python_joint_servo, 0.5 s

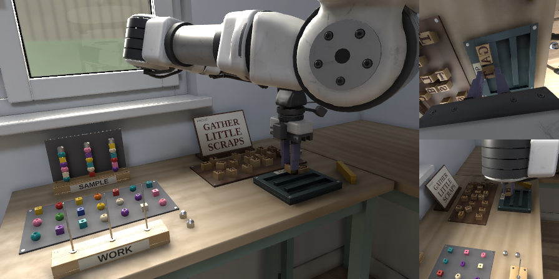R joints -4 96 104 117 90 75 -1, 505 -343 42, 0 0 -100, -94 35 0, 25. Torso joints 633. Base. Camera 129 339 336, 67 -69 -27, -72 -69 -6
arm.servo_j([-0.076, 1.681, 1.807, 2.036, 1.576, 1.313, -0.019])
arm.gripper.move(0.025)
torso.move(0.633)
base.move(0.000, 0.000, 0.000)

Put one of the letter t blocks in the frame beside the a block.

arm.servo_j([-0.060, 1.664, 1.830, 2.021, 1.598, 1.300, -0.016])
arm.gripper.move(0.014)
